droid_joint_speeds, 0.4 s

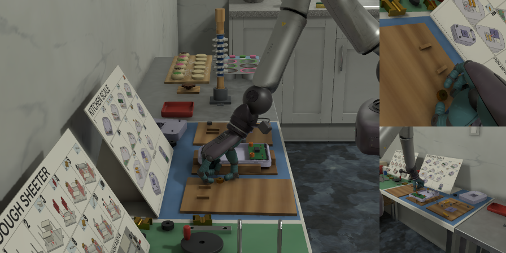R joints -15 44 23 110 -137 12 122, 473 308 4, 1 0 -100, 77 64 0, 16, tips 17 25 106, 17 69 107, 7 44 74, -10 40 66, -21 39 60. Torso joints 638. Base. Camera 60 1636 641, 33 -89 -33, -94 -34 -2

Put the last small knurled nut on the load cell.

[0.00, 0.00, 0.00, 0.00, 0.00, 0.00, 0.00, 0.92, 0.000, 0.006, 0.000, 0.003, -0.016, -0.001, 0.000, 0.000, 0.000, 0.000, 0.000, 0.000, 0.000, 0.000, 0.000, 0.000, 0.000, 0.000, 0.000]
